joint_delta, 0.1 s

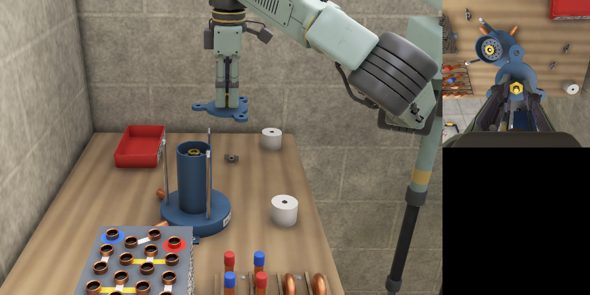R joints -70 114 62 108 -122 -106 -50, 613 59 246, 1 1 -100, 3 -100 -1, 22. Torso joints 618. Base. Camera 563 933 568, 6 -89 -45, -100 -7 0

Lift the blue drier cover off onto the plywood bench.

R502500484586467538430488 B500500500
